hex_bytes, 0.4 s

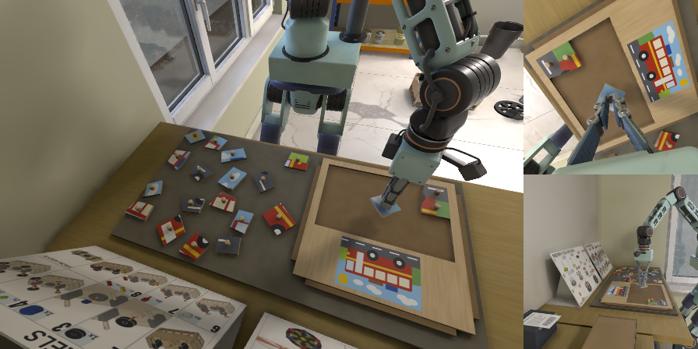R 250 483 296, 0 100 0, -52 0 -86, 11. Base. Camera 576, -6 78 62, 100 7 0

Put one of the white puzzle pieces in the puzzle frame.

A708788017FC802450FFF800800800
